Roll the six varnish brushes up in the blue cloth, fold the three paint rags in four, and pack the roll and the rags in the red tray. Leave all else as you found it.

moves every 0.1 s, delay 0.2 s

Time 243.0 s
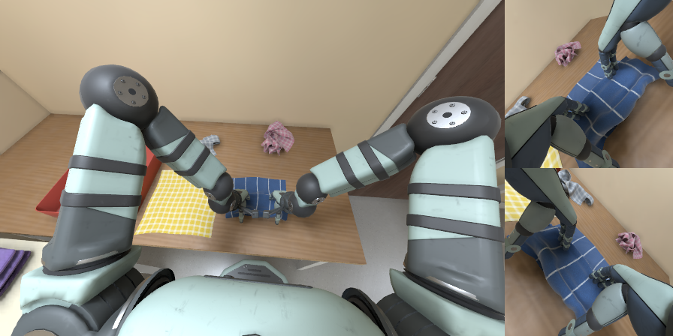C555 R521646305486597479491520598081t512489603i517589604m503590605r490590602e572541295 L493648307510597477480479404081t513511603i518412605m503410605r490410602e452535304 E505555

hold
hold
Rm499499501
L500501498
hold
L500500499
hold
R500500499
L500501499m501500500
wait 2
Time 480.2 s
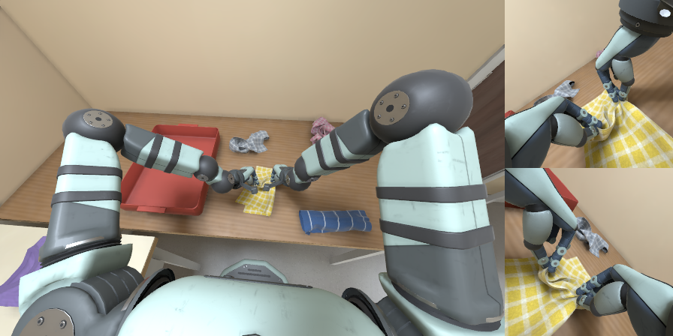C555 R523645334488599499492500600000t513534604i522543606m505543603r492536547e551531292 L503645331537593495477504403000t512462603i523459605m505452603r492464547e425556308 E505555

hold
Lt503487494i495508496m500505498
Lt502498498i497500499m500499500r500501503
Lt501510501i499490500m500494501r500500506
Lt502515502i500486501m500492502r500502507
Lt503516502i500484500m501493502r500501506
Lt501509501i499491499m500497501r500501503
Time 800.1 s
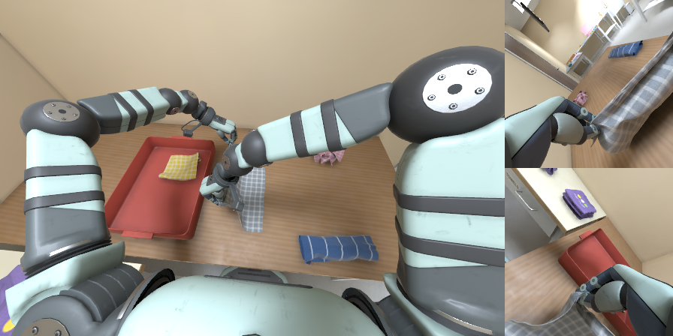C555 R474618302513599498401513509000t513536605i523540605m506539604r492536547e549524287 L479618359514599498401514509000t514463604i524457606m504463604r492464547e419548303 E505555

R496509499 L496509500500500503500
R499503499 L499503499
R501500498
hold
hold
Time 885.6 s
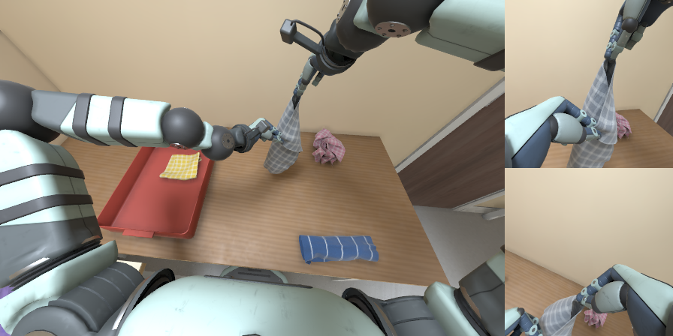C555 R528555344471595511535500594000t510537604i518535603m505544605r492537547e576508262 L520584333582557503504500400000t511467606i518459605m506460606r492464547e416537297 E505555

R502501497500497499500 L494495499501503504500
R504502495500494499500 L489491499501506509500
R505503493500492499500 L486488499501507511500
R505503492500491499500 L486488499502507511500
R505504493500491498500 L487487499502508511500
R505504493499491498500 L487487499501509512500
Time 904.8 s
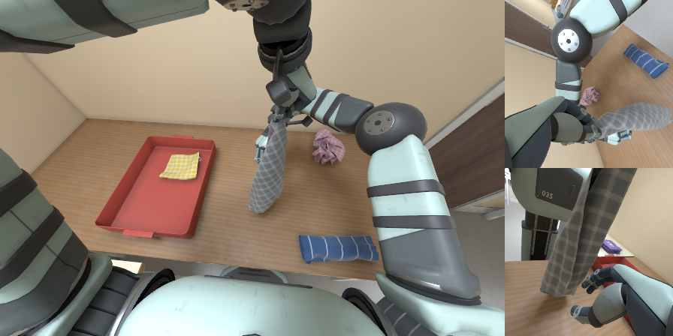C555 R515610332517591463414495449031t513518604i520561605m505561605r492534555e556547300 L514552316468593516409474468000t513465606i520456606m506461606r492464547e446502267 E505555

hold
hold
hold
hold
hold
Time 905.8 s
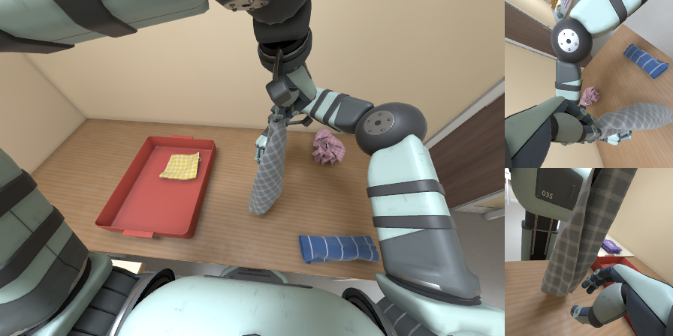C555 R515610332517591463414495449031t513518604i520561605m505561605r492534555e556547300 L514552316468593516409474468000t513465606i520456606m506461606r492464547e446502267 E505555

hold
hold
hold
hold
hold
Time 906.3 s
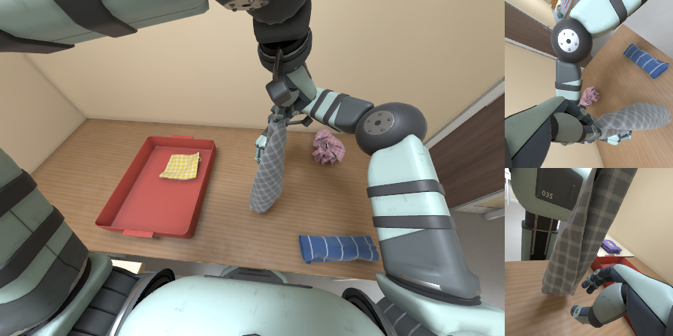C555 R515610332517591463414495449031t513518604i520561605m505561605r492534555e556547300 L514552316468593516409474468000t513465606i520456606m506461606r492464547e446502267 E505555

hold
hold
hold
hold
hold
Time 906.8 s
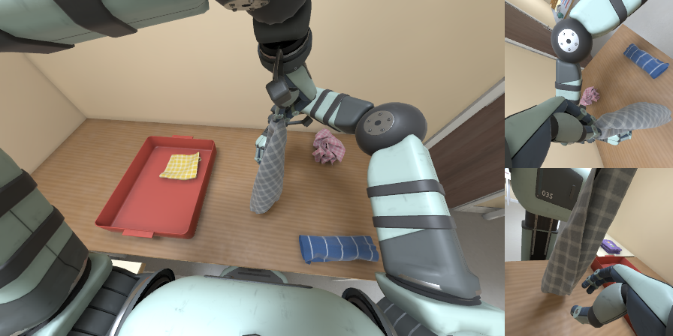C555 R515610332517591463414495449031t513518604i520561605m505561605r492534555e556547300 L514552316468593516409474468000t513465606i520456606m506461606r492464547e446502267 E505555

hold
hold
hold
hold
hold
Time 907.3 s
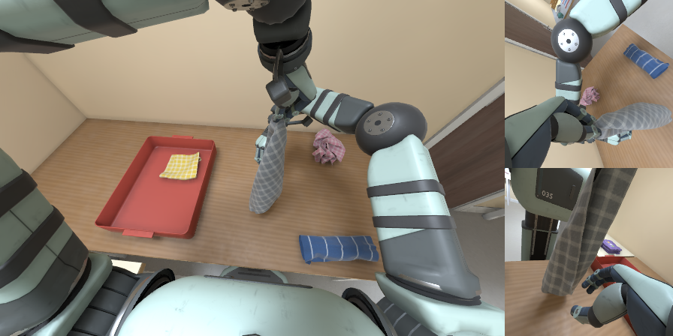C555 R515610332517591463414495449031t513518604i520561605m505561605r492534555e556547300 L514552316468593516409474468000t513465606i520456606m506461606r492464547e446502267 E505555

hold
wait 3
R502501495
R503502492
R504502491
R505502490
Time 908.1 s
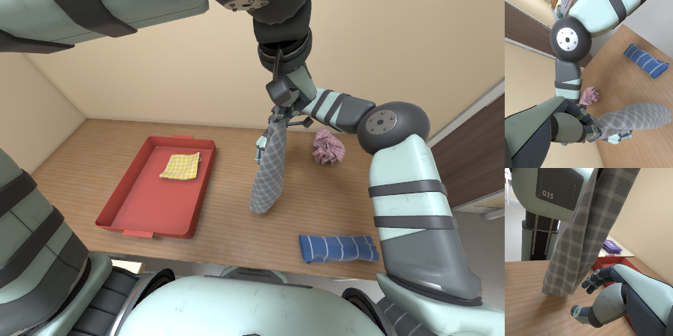C555 R516611331517591462414495449031t513518604i520561605m505561605r492534555e557546299 L514552316468593516409474468000t513465606i520456606m506461606r492464547e446502267 E505555

R505502490
R505503490
R504503491
R504502492
hold
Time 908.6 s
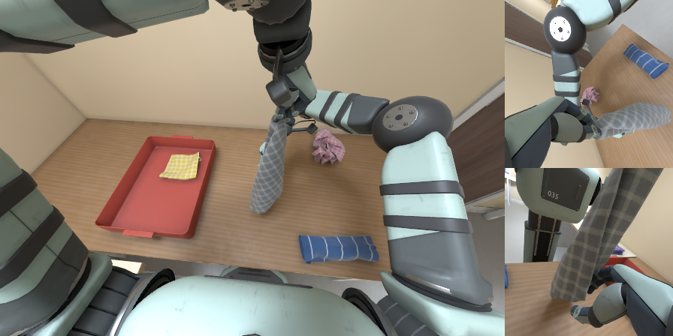C555 R518613327517591463414495449031t513518604i520561605m505561605r492534555e561543298 L514552316468593516409474468000t513465606i520456606m506461606r492464547e446502267 E505555

hold
hold
hold
hold
R500500499
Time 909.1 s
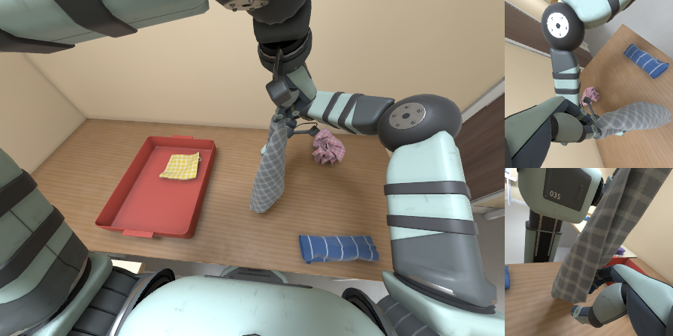C555 R519613325517591463414495449031t513518604i520561605m505561605r492534555e562542297 L514552316468593516409474468000t513465606i520456606m506461606r492464547e446502267 E505555

hold
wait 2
Rt500503500i500496500m500497500
R500499498t500505500i500495500m500496500
R501499497i500495500m500496500
Rt500504500i500495500m500496500
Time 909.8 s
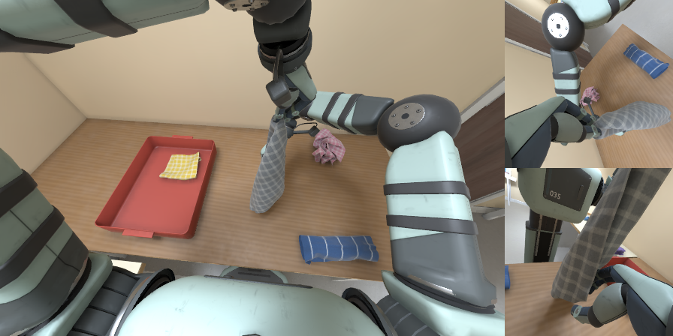C555 R519613325517591463414495449028t513519604i520559605m505560605r492534555e562542297 L514552316468593516409474468000t513465606i520456606m506461606r492464547e446502267 E505555

Rt500504500i500495500m500496500
Ri500495500m500496500
Rt499504500i500494500m500496500
Rt499504500i500494500m500496500
Rt500504500i500494500m500496500
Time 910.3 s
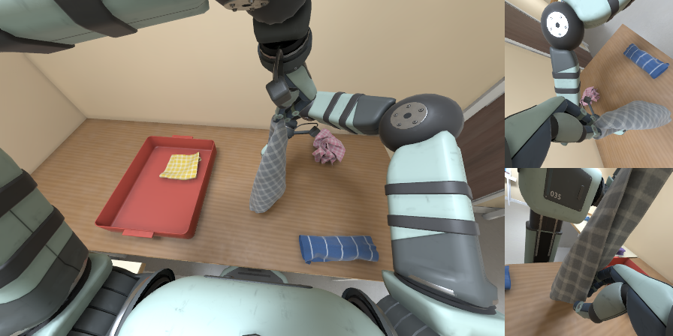C555 R520613325517591463414495449015t513525604i520551606m505553605r492534555e562542297 L514552316468593516409474468000t513465606i520456606m506461606r492464547e446502267 E505555

Rt500504500i500494500m500496500
Rt500504500i500494499m500495500
Rt500504500i500493498m500495500
Rt500504500m500495500
Rt500505500m500495500
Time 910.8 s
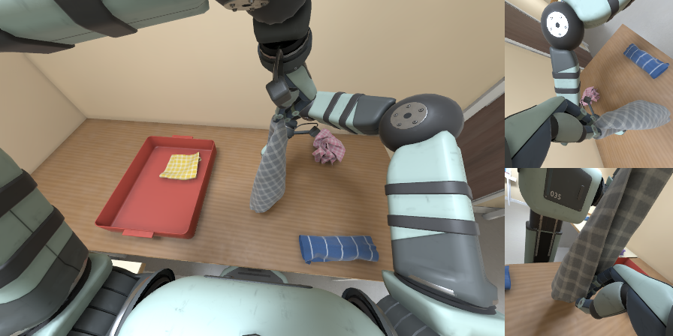C555 R520613325517591463414495449001t513531604i520542605m505547605r492534555e562542297 L514552316468593516409474468000t513465606i520456606m506461606r492464547e446502267 E505555

Rt500506500m500495500
Rt500507499m500495500
Rt501508499m500496500
Rt502511497i498497499m499496498
Rt503518493i496493497m499493495r500500498
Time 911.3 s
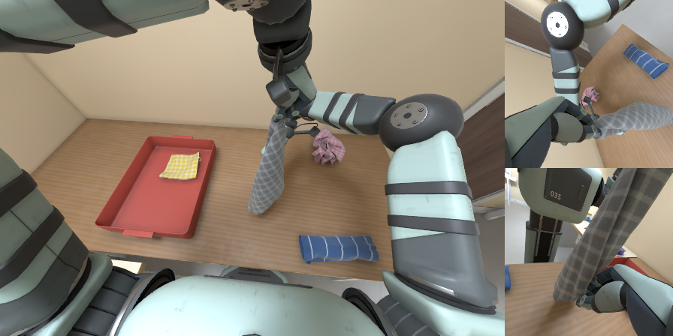C555 R520613325517591463414495449000t512533606i521541605m506540606r492534555e562542297 L514552316468593516409474468000t513465606i520456606m506461606r492464547e446502267 E505555

Rt503524489i495489495m498490493
Rr500500497
hold
Rm498491495r500500498
Ri498488495r500500498
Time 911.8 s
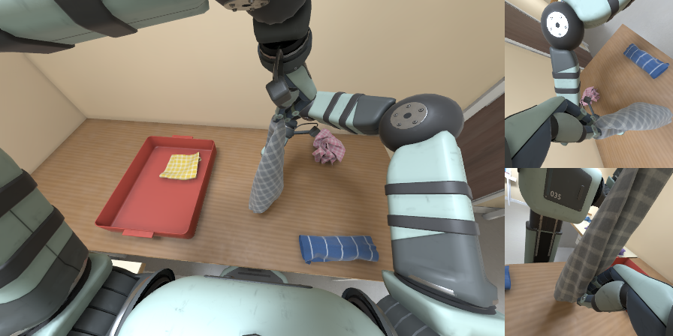C555 R520613325517591463414495449000t512535605i518542605m506539605r492534553e562542297 L514552316468593516409474468000t513465606i520456606m506461606r492464547e446502267 E505555

Rr500500498
Rr500500498
Rt504523490r500500498
Rr500501498
Rr500501498
hold
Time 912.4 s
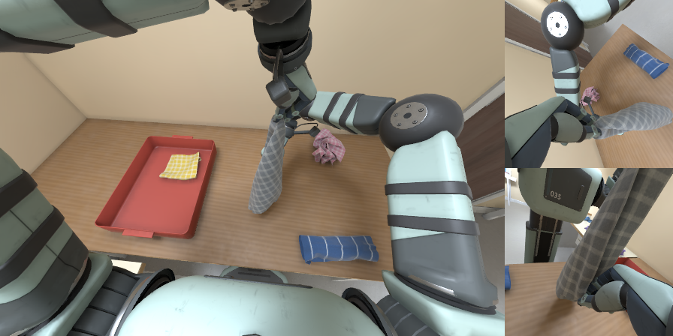C555 R520613325517591463414495449000t511535605i516542605m504539605r492534550e562542297 L514552316468593516409474468000t513465606i520456606m506461606r492464547e446502267 E505555

Rr500501499
hold
hold
hold
hold
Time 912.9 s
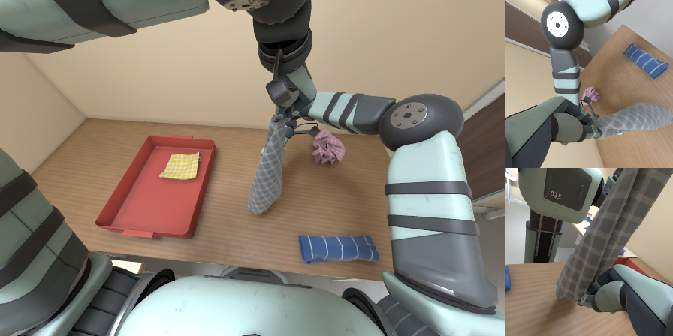C555 R520613325517591463414495449000t511535605i516542605m504539605r492536547e562542297 L514552316468593516409474468000t513465606i520456606m506461606r492464547e446502267 E505555

hold
R504497500501504500500 L497499503501498500500
R508495501502509501500 L495499509502497500500
R510494502503511501500 L494499511502497499500
R511494503503511500500 L494500512501497499500
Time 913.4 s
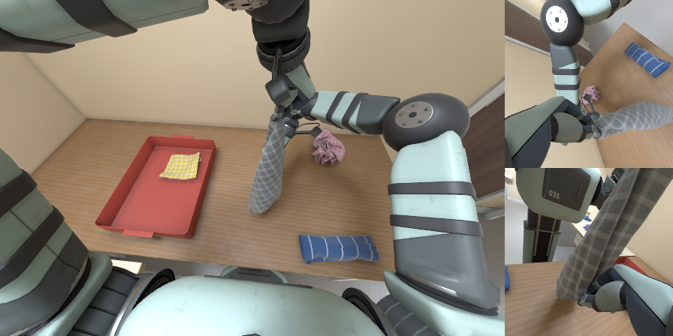C555 R521612325515592463412495453000t511535605i516542605m504539605r492536547e564541297 L513552318467593516410474466000t513465606i520456606m506461606r492464547e447502267 E505555

R510494503502511500500 L493500512501497499500
R509493503503512501500 L493500512502497499500
R510493502503513501500 L492499513502496499500
R511492502503513500500 L493499514502496499500
R511492503503513500500e521499491 L494499514502496499500e502504509
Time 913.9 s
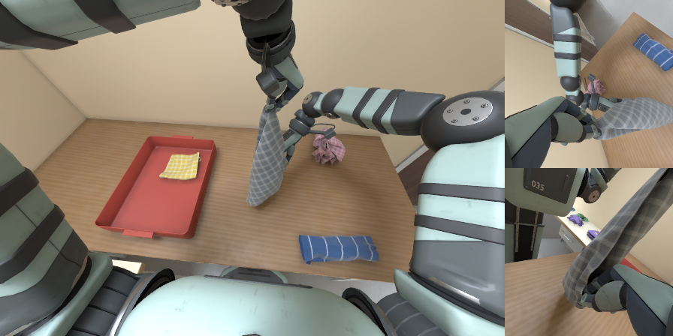C555 R526609327506594465404496473000t511536605i516543606m504537604r492536547e575538292 L510552325468593517411477460000t513465606i520456606m506461605r492464547e445503269 E505555

R510492503504513501500 L493500515502496500500
R509492504504513500500 L493500516502496499500
R509490503503514499500 L493500515502496499500
R509490503503515499500 L492501516502496499500
R509489503504515499500 L492502517502496499500
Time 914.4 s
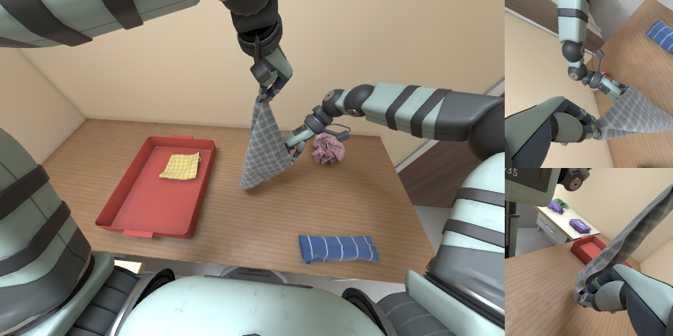C555 R531606330498596471400497498000t512536605i516543606m504536603r492536547e586536286 L506552334468593517415480452000t513465606i520456606m506461605r492464547e445504272 E505555

R509489503504515498500 L493504517502496499500
R509489503504515498500 L493505517502496499500
R509489504504515498500 L493506518502496499500
R508488504504515499500 L493506518502496499500
R507488503504516499500 L494507518502496499500
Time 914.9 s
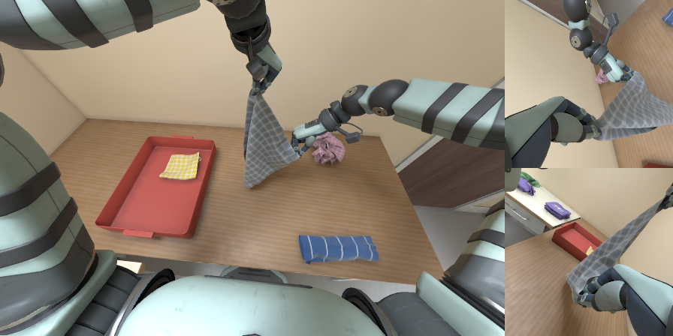C555 R537600333493598480404499527000t512536605i516544606m504536603r492536547e595532278 L502555344469593518418483445000t513465606i520456606m506462605r492464547e446506275 E505555

R507489503504516498500 L494508517502496499500
R507489504504516498500 L495508517502496499500
R505490504504516498500 L496507517503496499500m498510494
R504490504503516497500 L497508517503495499500
R504490504502515497500 L497508516502495499500
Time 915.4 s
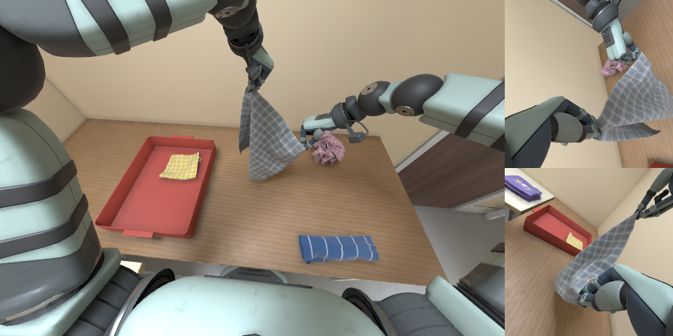C555 R541594336491599490416498555000t512536605i516544606m504535603r492536547e600529269 L500559355469593519422486438000t513465606i520456606m506462605r492464547e447509280 E505555

R503491505502515496500 L497509516502496498500
R503492505502516496500 L497510516502496498500
R502491505502516496500e495494499 L497511516502496499500
R502492505502515496500e493493500 L498510515502496499500
R502492505502514496500e490491500 L499511515502496499500
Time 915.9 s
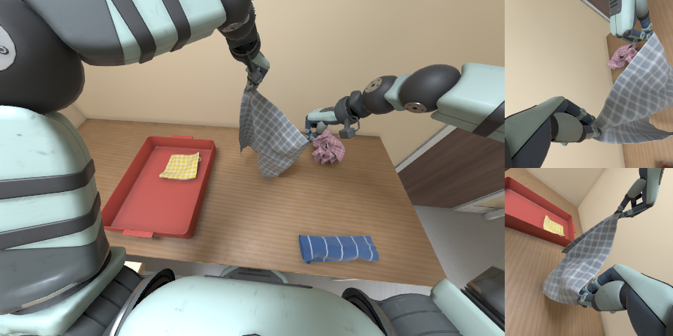C555 R544590339495600496436500577000t512536605i516544606m504535603r492536547e599525265 L499564365469593520428491431000t513465606i519456606m505462605r492464547e450513285 E505555

R502493505502515496500 L499511514502496499500
R501493505502515497500 L499510513502496499500
R501493505502514497500 L499510513502496499500
R502495505502514496500 L499510512502496499500
R502495506502513496500 L499510511502497499500
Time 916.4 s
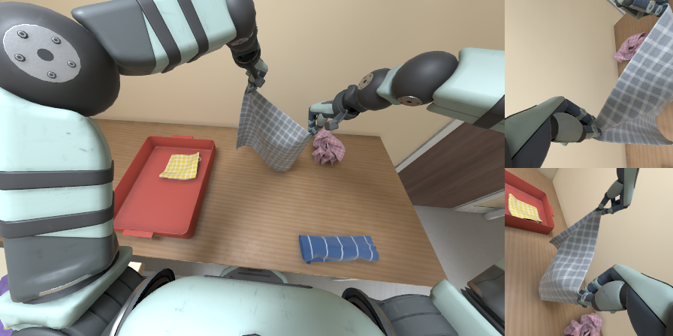C555 R546586343501600500460501592000t512537605i516544606m504536603r492536547e595520264 L499570373469593520433494426000t513465606i520456606m505462605r492464547e454518290 E505555

R502495506501513497500 L500510511502497499500
R502496506500513497500 L501510511502497499500
R502496507500512497500 L501509510502497499500
R502497507501512497500 L502508509501497500500
R502497507501512497500 L502508508501498500500
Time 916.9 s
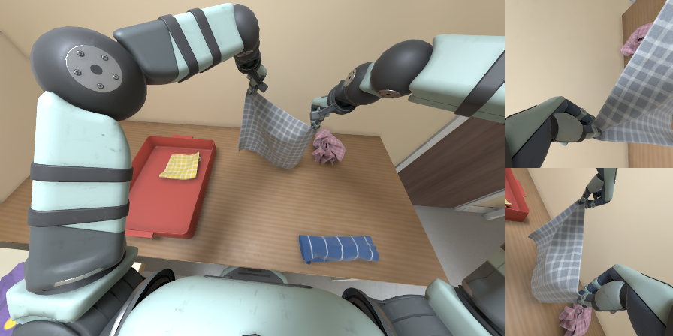C555 R548584347508600500485501599000t513536605i516545606m504535603r492536547e586515266 L500576380469593522438498422000t513465606i520456606m505462605r492464547e457523294 E505555

R502497507500511497500 L502508507502498499500
R501497507500510497500 L502508507502497499500
R501498506500510498500 L502507506
R501499503500506499500 L501504503
L500501499500499500500
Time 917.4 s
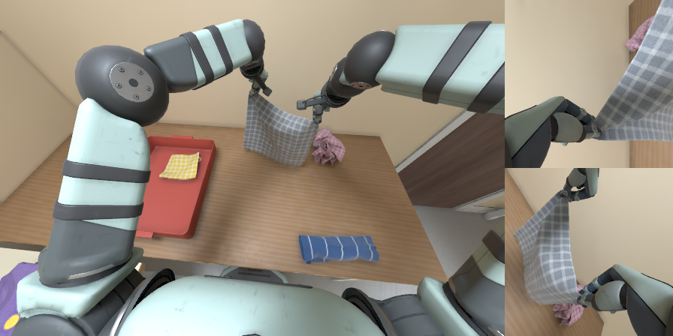C555 R549582351513599499506501600000t512537605i516545606m504535603r492536547e576513270 L501581385469593522442500419000t513465606i520456606m505462605r492464547e461527297 E505555

hold
hold
hold
hold
L498500499
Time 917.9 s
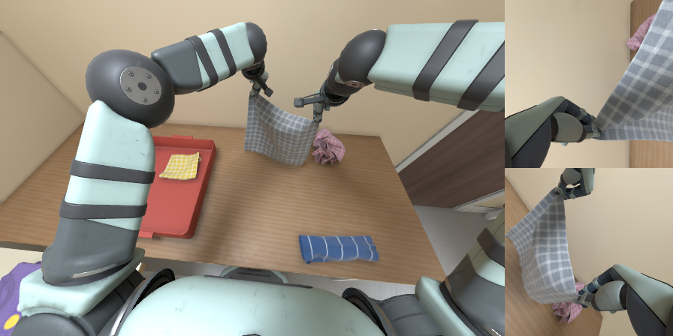C555 R550582352513599498509501600000t513537605i516545606m504535603r492536547e574513271 L502582386469593522443500418000t513465606i520456606m505462605r492464547e462529298 E505555

L498500499
hold
R499499498
hold
hold
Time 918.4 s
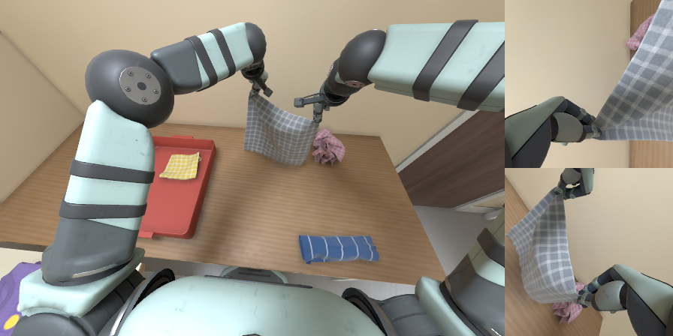C555 R550582352513599498509501600000t513537605i516545606m504535603r492536547e574513271 L501582386469593522443500418000t513465606i520456606m505462605r492464547e462529298 E505555

hold
hold
hold
hold
hold
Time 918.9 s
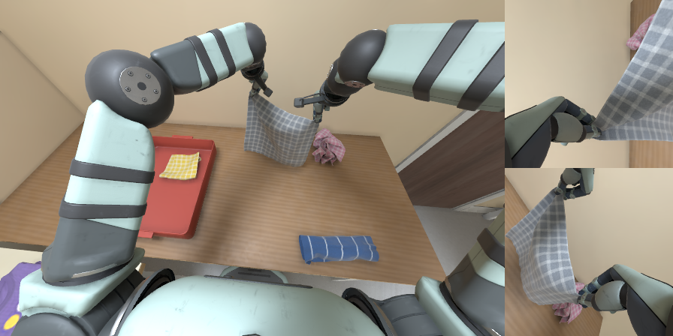C555 R550582352513599498509501600000t513537605i516545606m504535603r492536547e574513271 L501582386469593522443500418000t513465606i520456606m505462605r492464547e462529298 E505555

hold
hold
hold
hold
hold
hold
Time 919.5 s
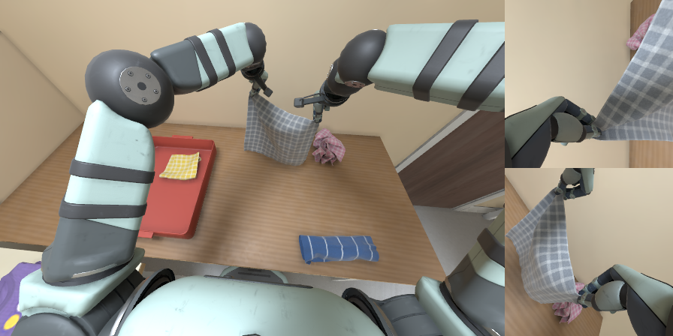C555 R550582352513599498509501600000t513537605i516545606m504535603r492536547e574513271 L501582386469593522443500418000t513465606i520456606m505462605r492464547e462529298 E505555

hold
hold
R500501498500500498500 L498501499
R500503497500500496500 L497503500
R500503496500500495500 L496504500
R500503496500500495500 L496504499500501499500
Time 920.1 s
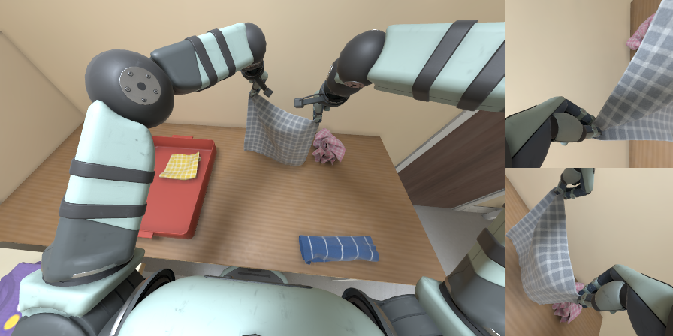C555 R550582352515599498509501600000t513537605i516545606m504535603r492536547e573513271 L501582386469593522442500418000t513465606i520456606m505462605r492464547e462529298 E505555

R500503496500500495500 L496503499
R500503497500501495500 L497503500
hold
hold
hold
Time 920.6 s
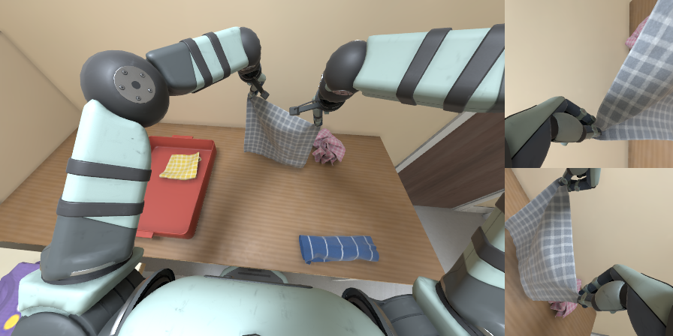C555 R551584350524597498510500600000t513537605i516545606m504535603r492536547e570512272 L500585387470593522442500419000t513465606i520456606m505462605r492464547e460529299 E505555

R500499498
R500499498
L499499498
hold
hold
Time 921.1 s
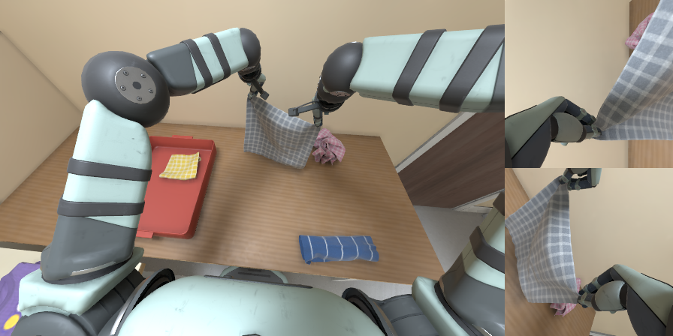C555 R551585350524597498510500599000t513537605i516545606m504535603r492536547e569512272 L500585387470593522442500419000t513465606i520456606m505462605r492464547e460529299 E505555

hold
hold
hold
L500499498
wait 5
R497503495 L496503495
R494507491500499500500 L494506491
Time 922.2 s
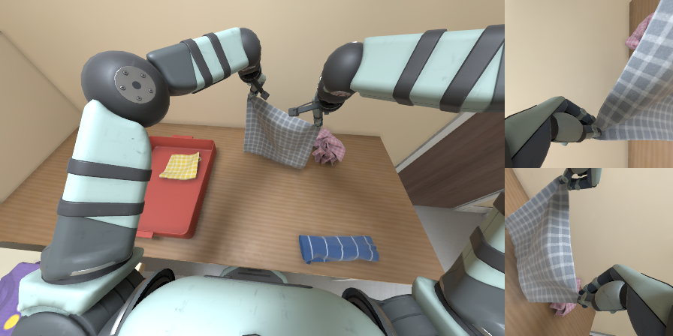C555 R551585350524597498510500599000t513537605i516545606m504535603r492536547e569512272 L500585386470593522442500419000t513465606i520456606m505462605r492464547e460529299 E505555

R492508489 L493507489e487500503
R492507489 L492507489e488499502
R492506488 L491507488e489497500
R492506487 L491505487e488497499
R491506486 L491505486e487497499
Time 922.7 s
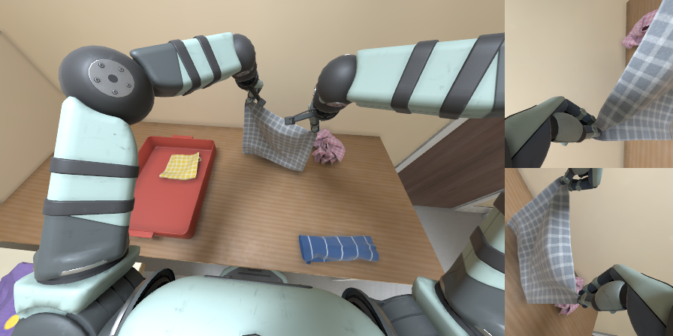C555 R548588346524597498509500600000t513537605i516545606m504535603r492536547e569512272 L497588383470593522442500419000t513465606i520456606m505462605r492464547e455528299 E505555

R490505486 L490505485e486497499
R490505485 L489505485
R490506484 L489506485
R489506484e496501502 L490506484
R489506484 L490506484
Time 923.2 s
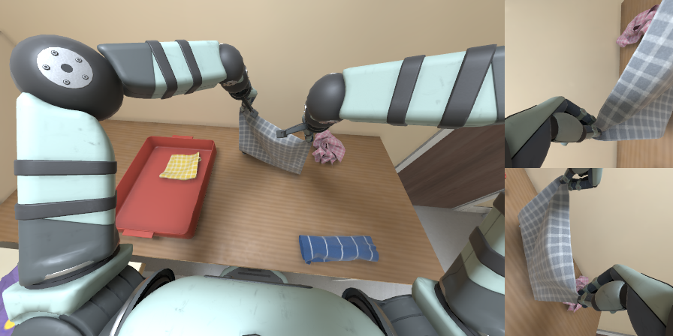C555 R543592339524597498509500600000t513537605i516545606m504535603r492536547e567511271 L492591376470593522442501419000t513465606i520456606m505462605r492464547e446525297 E505555

R490508484 L490507484
R490508484 L489509484499500501500
R490509484 L489509484
R490510484 L489509484
R490510484 L490510485
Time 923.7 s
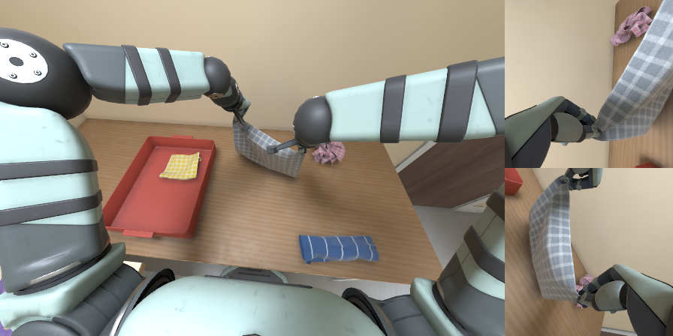C555 R537596331524597498509500600000t513537605i516545606m504535603r492536547e564510271 L486596368470593522442500419000t513465606i520456606m505462605r492464547e438523295 E505555

R490510485 L490510485
R490511485 L490510485
R490512485 L491511485
R491512486 L491512486
R492513486 L491512486
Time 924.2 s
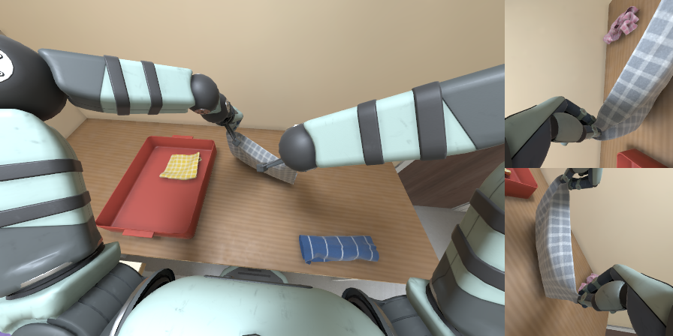C555 R532602323524597498509499600000t513537605i516545606m504535603r492536547e559510272 L481601360469593521442499419000t513465606i520456606m505462605r492464547e432522293 E505555

R492513486 L492513487
R492513487 L492513487
R492513488 L492513488
R493513489 L493513489
R494513489 L494513489
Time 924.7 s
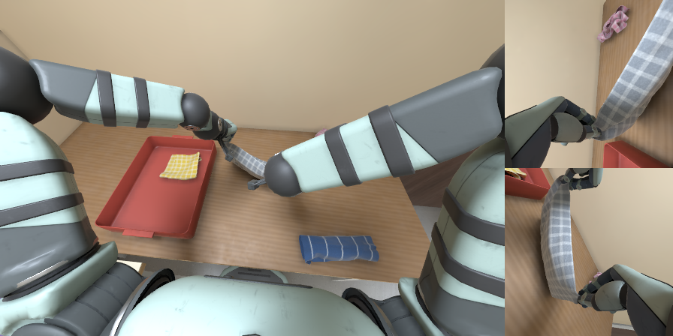C555 R527609316524597498509499600000t513537605i516545606m504535603r492536547e551512274 L476609353469593521442499419000t513465606i520456606m505462605r492464547e427524293 E505555

R494513489 L495512490
R495513490 L495512491
R496512491e489509509 L495512491e494509505
R496512492 L496513491
R496512493 L496512493
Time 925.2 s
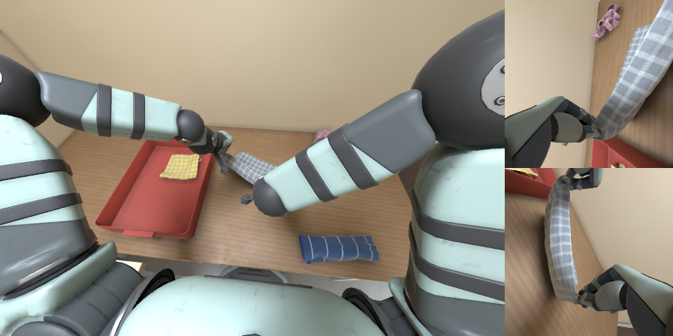C555 R523616311524597498509499600000t513537605i516545606m504535603r492536547e543515277 L472616348469593521442499419000t513465606i520456606m505462605r492464547e425526294 E505555

R497512493 L496512493
R497511494 L497510494501500500500
R498506496 L499505496
R500501498 L500501498
hold
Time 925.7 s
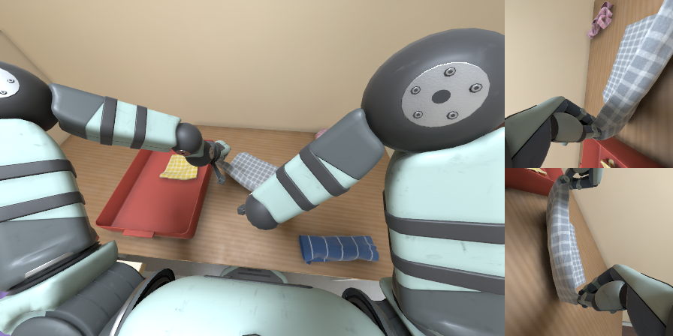C555 R521623308524597498509500600000t513537605i516545606m504535603r492536547e536519280 L470623344469593522442500419000t513465606i520456606m505462605r492464547e423530296 E505555

hold
hold
L501499499
R501499499 L502499499
R502499499
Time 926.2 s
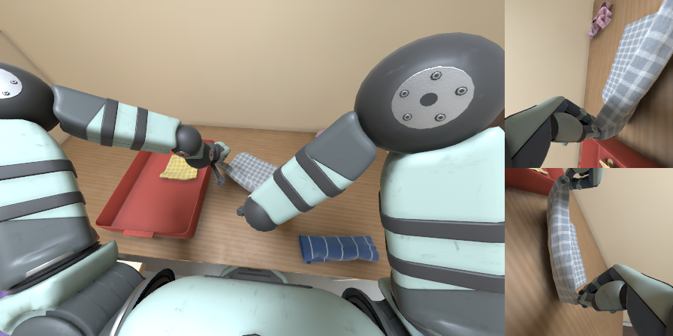C555 R521624308524597498509499600000t513537605i516545606m504535603r492536547e536520280 L469624344469593522442500419000t513465606i520456606m505462605r492464547e422530296 E505555

L502499499
hold
R501500499
hold
R500498499 L500498499
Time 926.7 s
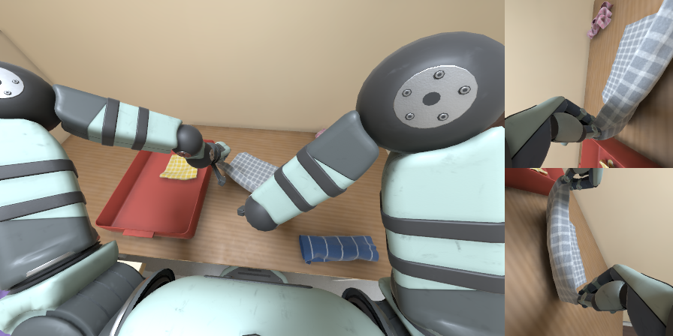C555 R521624308524597498509499600000t513537605i516545606m504535603r492536547e536519280 L470624344469593522442500419000t513465606i520456606m505462605r492464547e423530296 E505555

R500493498 L500494498
R500490497 L500490497
R500489496499501500500 L500488497
R499488497 L499487497
R499487497500500500500 L499487497
R498487497 L499487497
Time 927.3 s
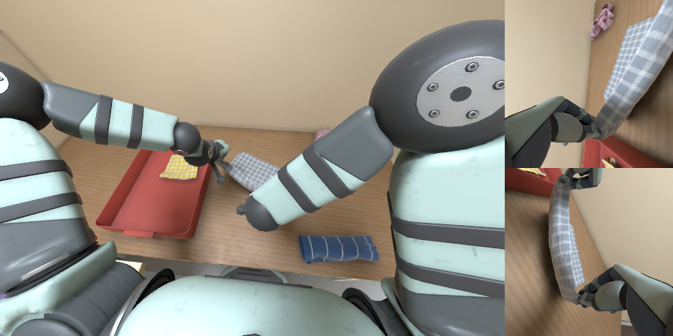C555 R521620307524597498510500600000t513537605i516545606m504535603r492536547e538517278 L470620344469593522442500419000t513465606i520456606m505462605r492464547e422528294 E505555

R498486496 L499487496
R499486496 L499486496
R499487496 L499486496
R499488496 L499487495
R498488496 L498488495
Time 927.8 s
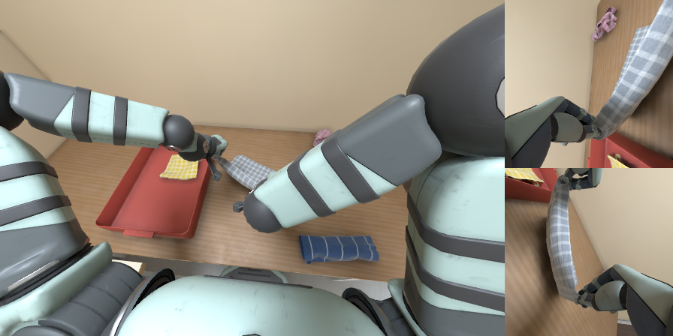C555 R519613306524597498509500600000t513537605i516545606m504535603r492536547e541512273 L468613342469593522442500419000t513465606i520456606m505462605r492464547e420524290 E505555

R499489496 L498489496
R499490496 L499490496
R499493496 L500493497
R500496498 L500496498
hold
